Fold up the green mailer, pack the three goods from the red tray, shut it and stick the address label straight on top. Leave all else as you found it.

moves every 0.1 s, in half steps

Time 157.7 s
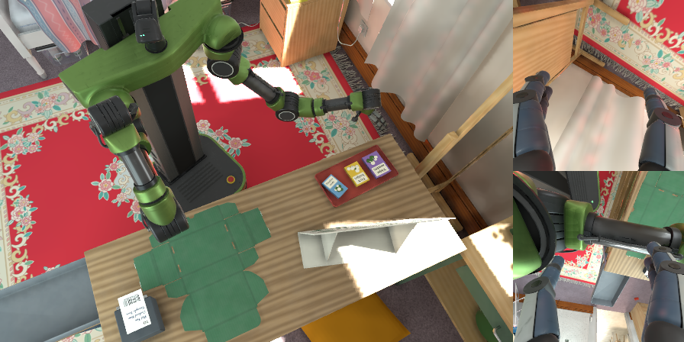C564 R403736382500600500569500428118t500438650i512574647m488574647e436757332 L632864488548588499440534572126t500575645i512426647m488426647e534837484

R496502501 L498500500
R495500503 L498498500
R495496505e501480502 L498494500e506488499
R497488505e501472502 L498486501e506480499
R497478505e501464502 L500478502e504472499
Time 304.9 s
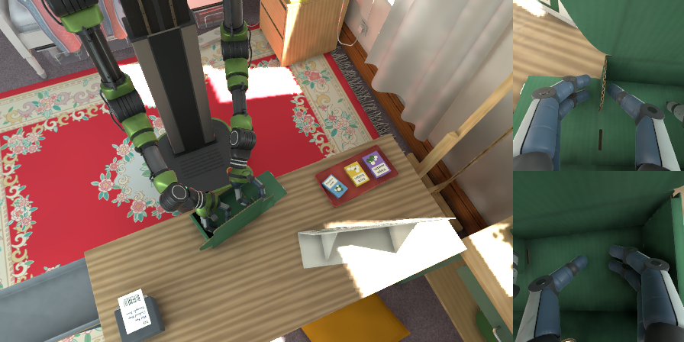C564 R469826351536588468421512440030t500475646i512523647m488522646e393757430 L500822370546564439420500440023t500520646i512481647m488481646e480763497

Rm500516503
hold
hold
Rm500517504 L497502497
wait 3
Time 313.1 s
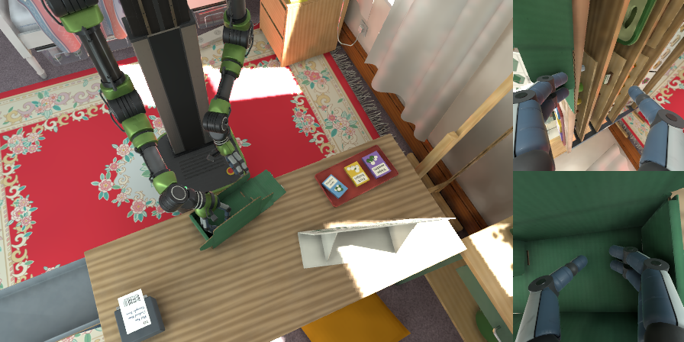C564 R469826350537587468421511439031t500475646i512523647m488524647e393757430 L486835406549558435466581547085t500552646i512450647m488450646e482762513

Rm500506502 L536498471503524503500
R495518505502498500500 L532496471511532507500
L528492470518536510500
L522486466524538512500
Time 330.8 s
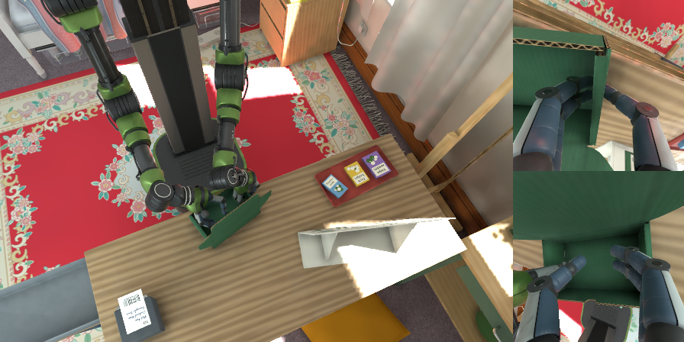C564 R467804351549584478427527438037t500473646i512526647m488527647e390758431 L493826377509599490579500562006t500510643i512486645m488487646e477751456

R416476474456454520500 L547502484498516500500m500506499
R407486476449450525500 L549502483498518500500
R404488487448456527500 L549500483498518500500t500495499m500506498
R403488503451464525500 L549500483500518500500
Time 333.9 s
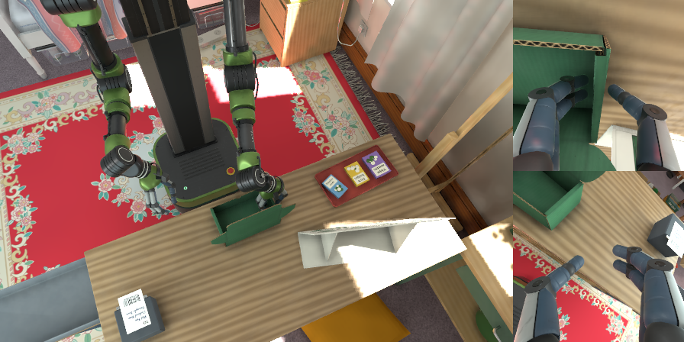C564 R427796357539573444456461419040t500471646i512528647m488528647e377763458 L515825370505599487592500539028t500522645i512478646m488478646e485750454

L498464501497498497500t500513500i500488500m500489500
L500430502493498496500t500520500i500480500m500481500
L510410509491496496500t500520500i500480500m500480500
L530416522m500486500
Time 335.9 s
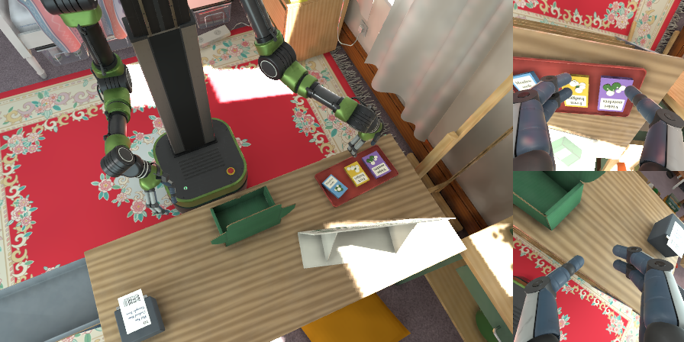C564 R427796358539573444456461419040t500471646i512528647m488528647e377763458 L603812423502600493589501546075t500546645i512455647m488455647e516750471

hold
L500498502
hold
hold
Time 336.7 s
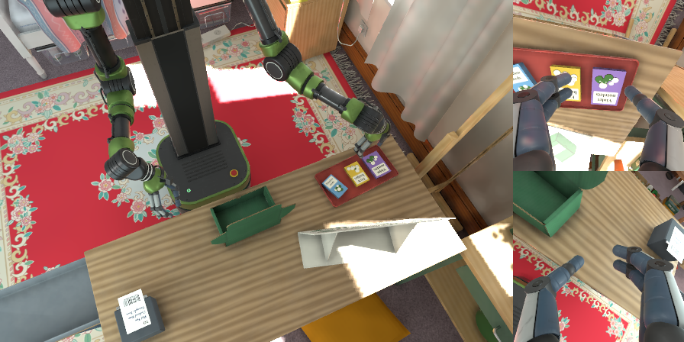C564 R432796353539573444456461419040t500471646i512528647m488528647e382763454 L610811419504600493589500546075t500546645i512455647m488455647e523749468

B534520501
B526516500
B513508500
hold
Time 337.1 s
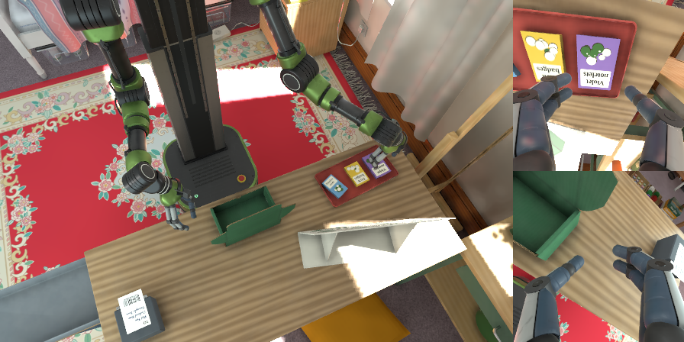C564 R444797345538574445456461419040t500471646i512528647m488528647e393763447 L621813411503600494589500546075t500546645i512455647m488455647e533749460

hold
hold
hold
hold
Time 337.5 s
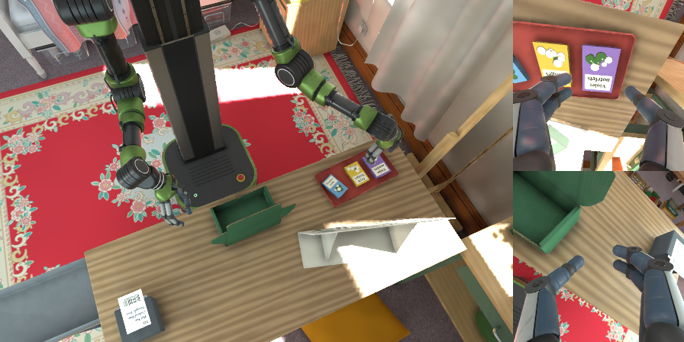C564 R440796347539573444456461419040t500471646i512528647m488528647e392763447 L618811413504600493589500546075t500546645i512455647m488455647e532749461

hold
hold
L497498505500500500500
hold
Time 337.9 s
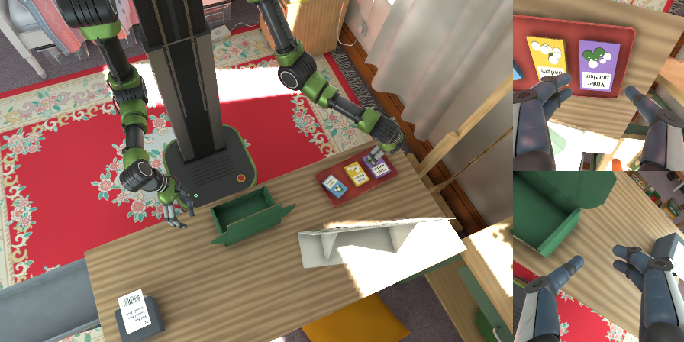C564 R442796346539574444456461419040t500471646i512528647m488528647e393763447 L619812413503600494589500546075t500546645i512455647m488455647e533749460

hold
hold
hold
R500502500 L499532498t500501500i500499500m500499500
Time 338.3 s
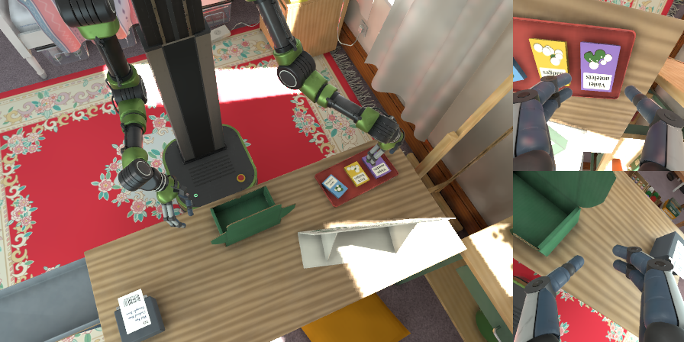C564 R442796346539573444456461419040t500471646i512528647m488528647e392763447 L619812413503600494589500546075t500546645i512455647m488455647e533749460

L494560499
L490574500
L492568500
R498502501 L494556499
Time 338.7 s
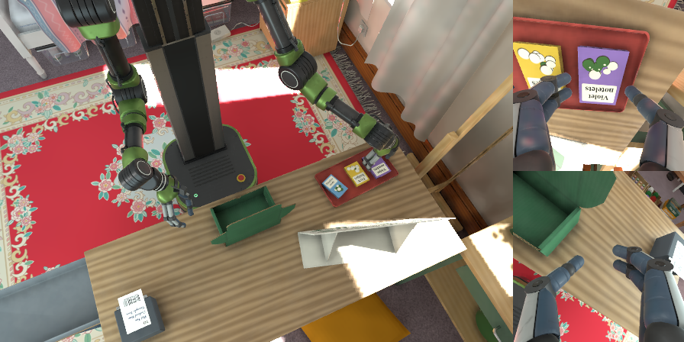C564 R442796347539573444456461419040t500471646i512528647m488528647e392763447 L618823413503600494589500546076t500547645i512454647m488454647e534748459

L498544500
L500528500
L500516500
hold
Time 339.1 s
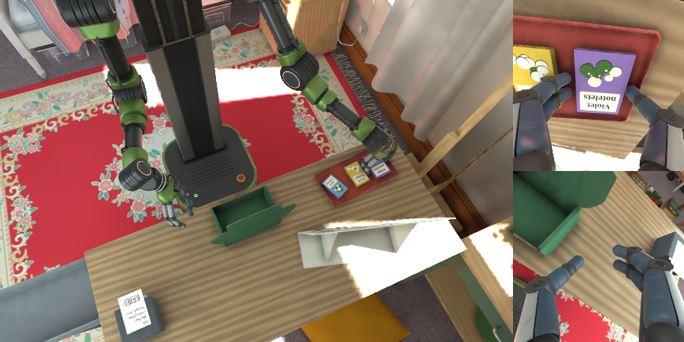C564 R442796347539573444456461419040t500471646i512528647m488528647e392763447 L618827412503600494589500546076t500547645i512454646m488454647e535747458

L498502500500500500500t500495500i500504500m500504500
Li500505500m500505500
Lt500495500i500505500m500505500
Lt500495500i500505500m500505500
Lt500499500i500505500m500501500
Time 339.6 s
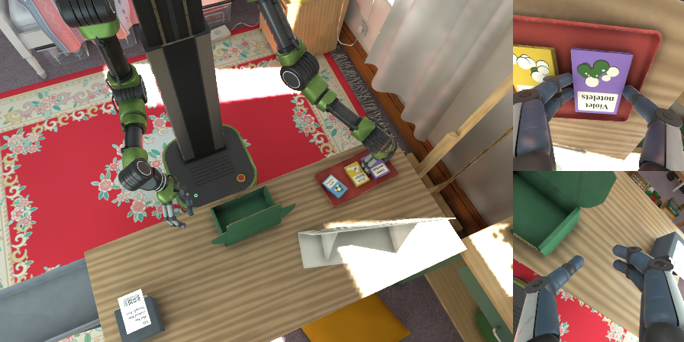C564 R442796347539573444456461419040t500471646i512528647m488528647e392763447 L618827412503600494589500546067t500542645i512458647m488459647e535747458

Lt500499500i500501500
L500502502t500494500i500504500m500505500
Lt500488499i500508499m500509499
L500500502t500485498i500511499m500511499
L500486502
L500466502t500486498i500512499m500512499
L497436505
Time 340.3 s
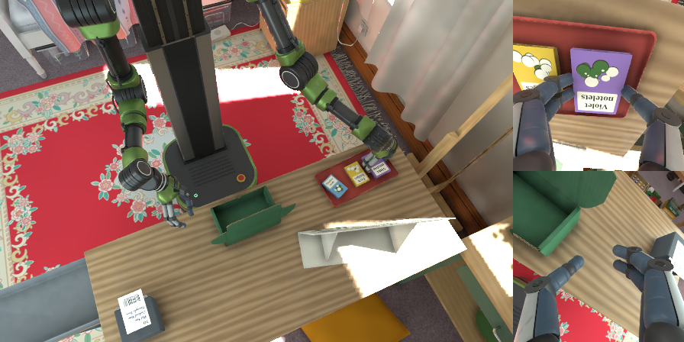C564 R442796347539573444456461419040t500471646i512528647m488528647e392763447 L618824412503600494589500546065t500540645i512459646m488459647e534748459

L494416509
L494430507
hold
hold
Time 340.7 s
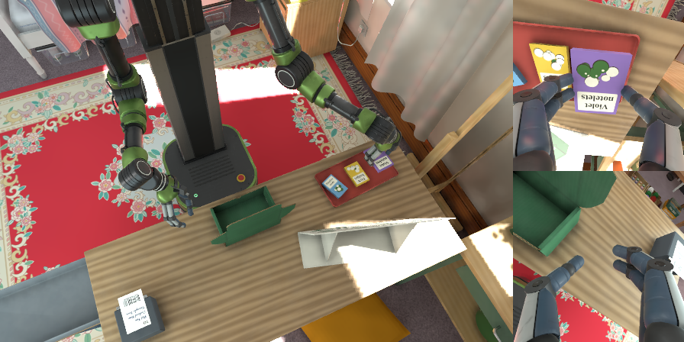C564 R441796347539573444456461419040t500471646i512528647m488528647e392763447 L617814414503600494589500546065t500541645i512459646m488459647e531750461

hold
L500500500
hold
L476486490
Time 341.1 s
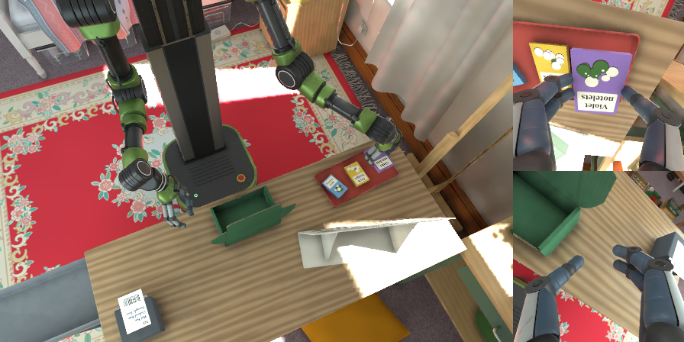C564 R442796347539573444456461419040t500471646i512528647m488528647e392763447 L617814413503600494589500546065t500541645i512459646m488459647e531750461

L431462471
L384450452
L356454441498502500500
L342470438496502499500
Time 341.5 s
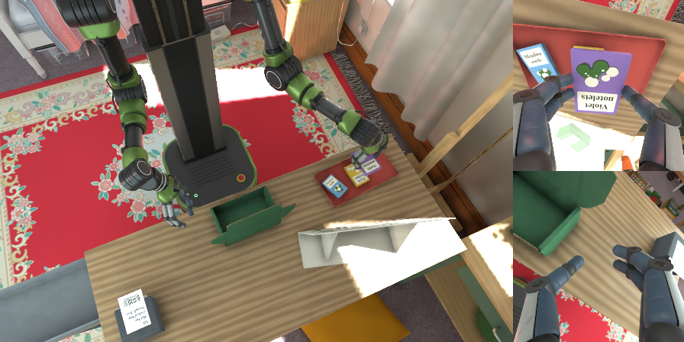C564 R442796347539573444456461419040t500471646i512528647m488528647e392763447 L599806405504600493589500546065t500541645i512459646m488459647e522754462

L338482437494504499500
L336492436492504498500
L339494435492504498500
L339496435492504498500
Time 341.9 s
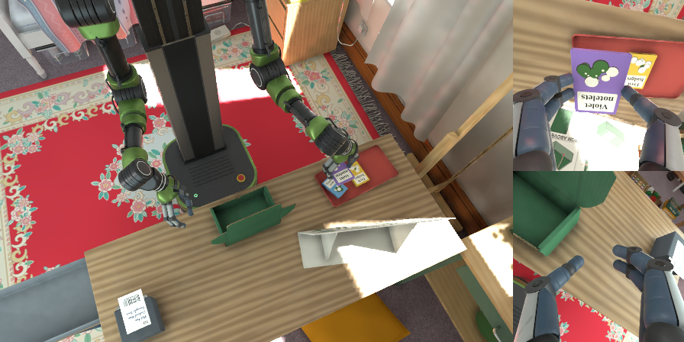C564 R441796347539573444456461419040t500471646i512528647m488528647e392763447 L572804394506599489590499544065t500541645i512459646m488459647e510758466

L337496434492504498500
L336498436492504498500
L337496434492504498500
L337498432492504498500
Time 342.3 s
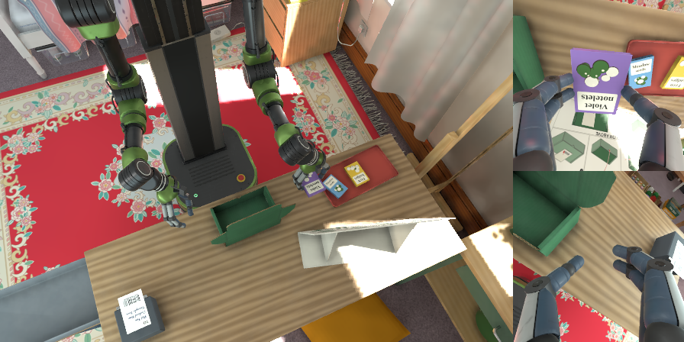C564 R441796347539573444456461419040t500471646i512528647m488528647e392763447 L545803383508599485591499542065t500541645i512459646m488459647e502759467

L338500430490502498500
L340504431490502498500
L346510430492500498500
L352520430
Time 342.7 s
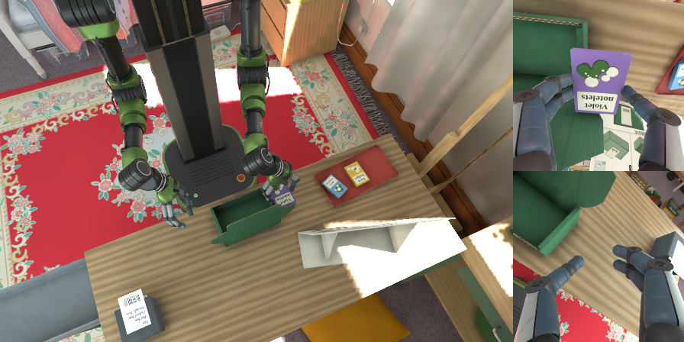C564 R441796347539573444456461419040t500471646i512528647m488528647e392763447 L519804371510598480591499541065t500541645i512459646m488459647e496758462

L362532432500500502500
L379546440505500505500
L403560450511500507500
L435576464515500508500
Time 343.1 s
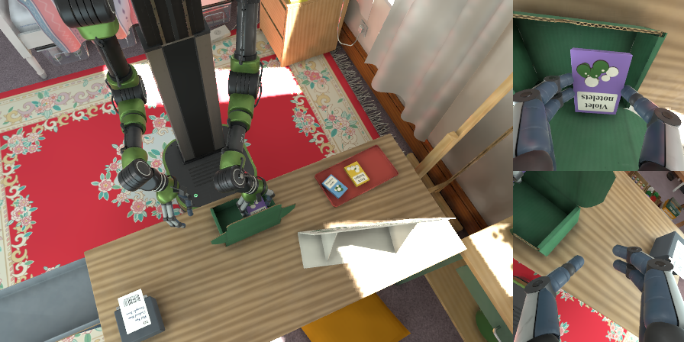C564 R441796347539573444456461419040t500471646i512528647m488528647e392763447 L499812360508598484591499541065t500541645i512459646m488459647e490754449

L464590479518500510500
L486588490518500510500
L498572500
L501548502t500493500i500506500m500506500
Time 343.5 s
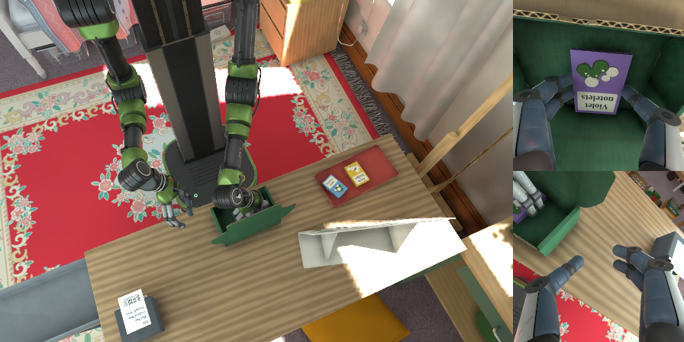C564 R441796346539573444456462419040t500471646i512528647m488528647e392763447 L496826359503600493591500541065t500541645i512459646m488459647e488747438

L501526502t500499500i500500501m500500501
Lt500502500i500499500m500499500
Lt500503500i500498500m500498500
Lt500504500i500497500m500497500
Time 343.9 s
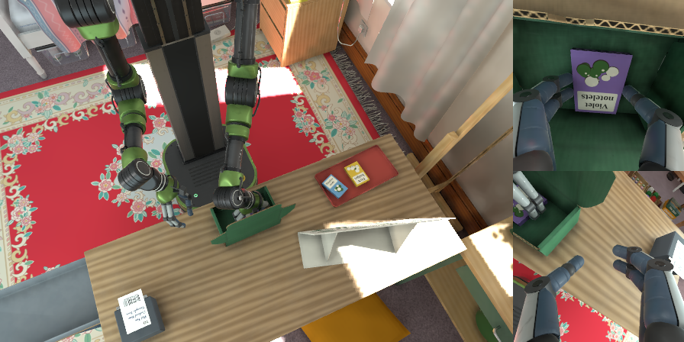C564 R441796347539573444456461419040t500471646i512528647m488528647e392763447 L496827359503600493591500541070t500543645i512457647m488457647e488746436

Lt500505500i500496500m500496500
Li500498500m500497500
Lt500502500
L500502502
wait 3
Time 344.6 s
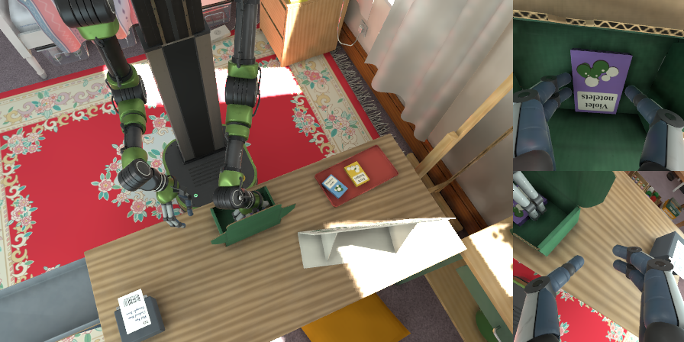C564 R441796347539573444456462419040t500471646i512528647m488528647e392763447 L496828359503600493591500541077t500547645i512454647m488454647e488746437

hold
L504504499
hold
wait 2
L501468504495500497500
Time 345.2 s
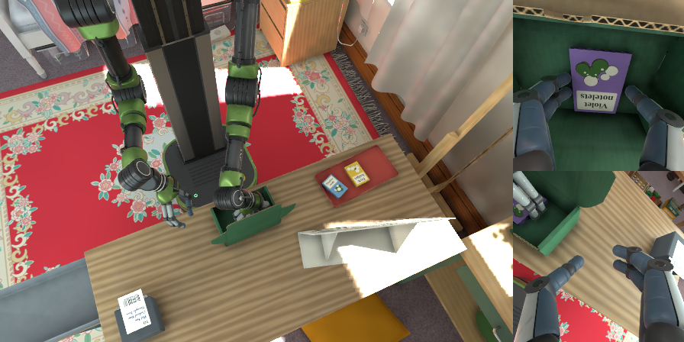C564 R441796347539573444456462419040t500471646i512528647m488528647e392763447 L497828358503600493591500541077t500547645i512454647m488454647e488746436

L504432509487500493500
L512408517481500491500
L526408527481500491500
L554422540485500494500
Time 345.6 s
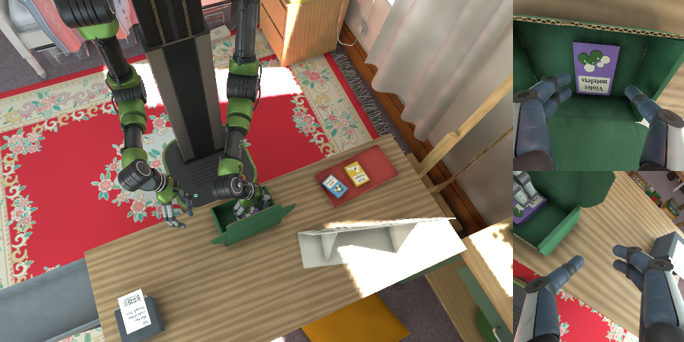C564 R441796347539573444456462419040t500471646i512528647m488528647e392763447 L498815360507599485591500541077t500547645i512454647m488454647e489752447

L583438549489500495500t500498500i500502499m500502499
L613458560493500496500t500496500i500503500
L635474565495500497500t500498500i500501500
L646490568499498498500
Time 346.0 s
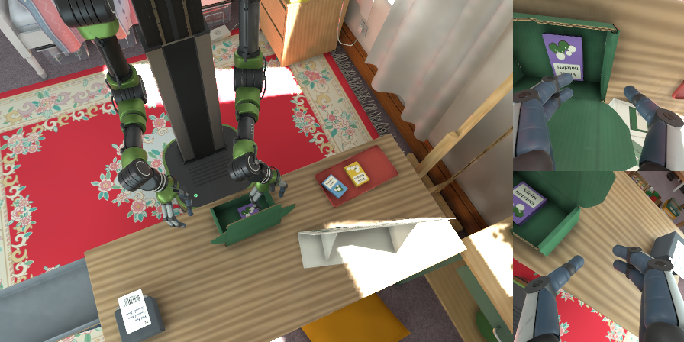C564 R441796347539573444456462419040t500471646i512528647m488528647e393763447 L515806369509598480591501541072t500545645i512456647m488456646e494758460

L651500567502498500500
L651508565506496501500
L652512561508496502500
L652514559510496502500
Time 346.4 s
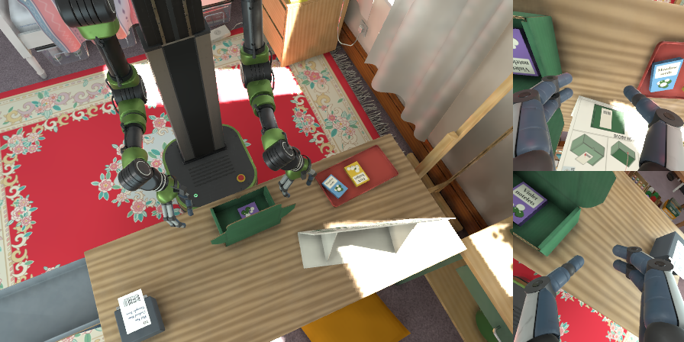C564 R441796347539573444456461419040t500471646i512528647m488528647e392763447 L540806380508598482591501542072t500545645i512456647m488456646e500760466

L654516559510496502500
L654516559510496502500
L654516559508496502500
L654516559508498502500
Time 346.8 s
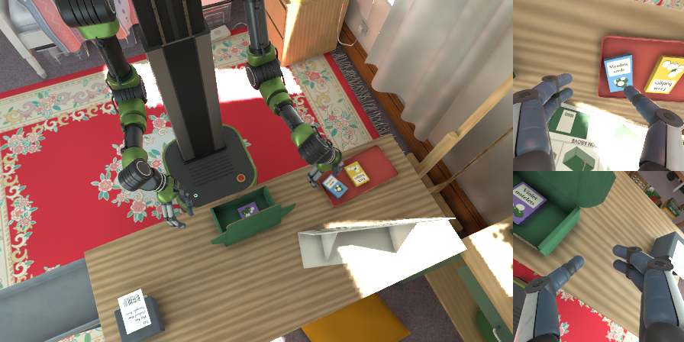C564 R441796347539573444456461419040t500471646i512528647m488528647e392763447 L566809390505599487590501544072t500545645i512456647m488456646e507759466

L654516559508498502500
L654516559510496502500
L645514555510496502500
L604510539
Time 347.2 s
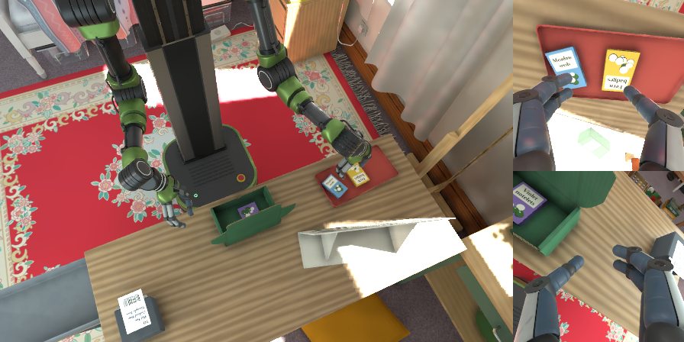C564 R441796347539573444456461419040t500471646i512528647m488528647e392763447 L592812400503600492589501546072t500545645i512456647m488456646e518755462

hold
hold
hold
L498500500
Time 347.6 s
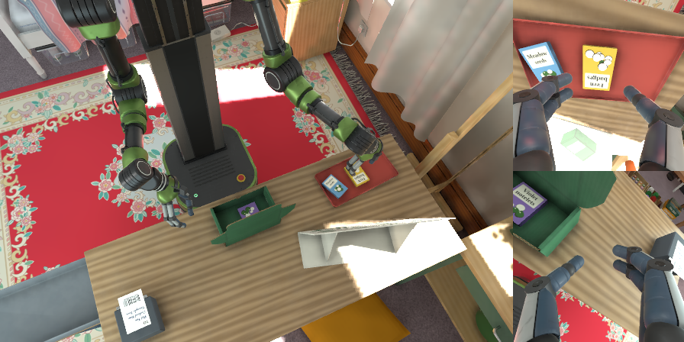C564 R442796347539573444456461419040t500471646i512528647m488528647e392763447 L599812403503600494589500546072t500545645i512456647m488456646e522754461

hold
L500518500
L500544498
L500566500
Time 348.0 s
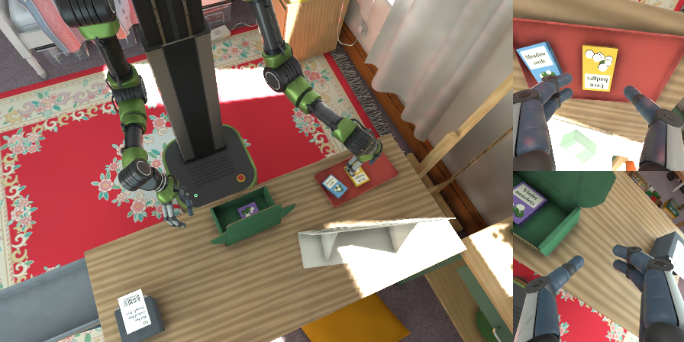C564 R442796347539573444456461419040t500471646i512528647m488528647e392763447 L599815402503600494589500546072t500545645i512456647m488456646e522754460

L498570500
L498562501
L498550501
L500536500
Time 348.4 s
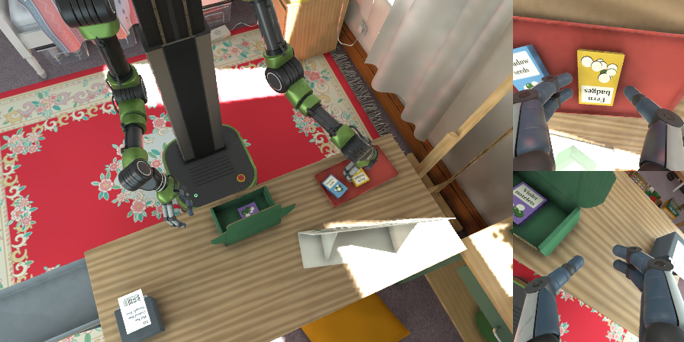C564 R442796347539573444456461419040t500471646i512528647m488528647e392763447 L598825402503600494589500546072t500545645i512456647m488456646e523753459

L500520500
hold
hold
Lt500495500i500505500m500505500
hold
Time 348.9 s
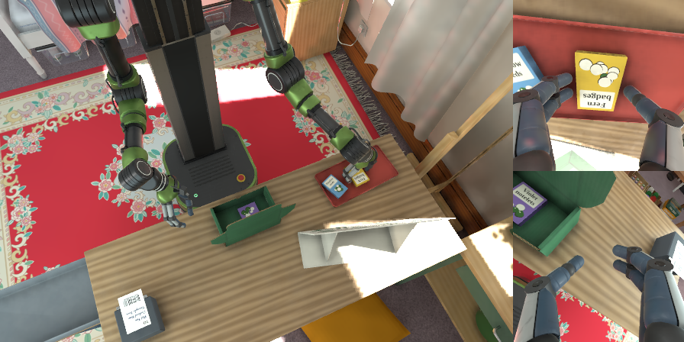C564 R442796347539573444456461419040t500471646i512528647m488528647e392763447 L599827402503600494589500546071t500544645i512456647m488457646e524752458

Lt500495500i500505500m500505500
Lt500495500i500505500m500505500
Lt500495500i500505500m500505500
Lt500495500i500505500m500505500
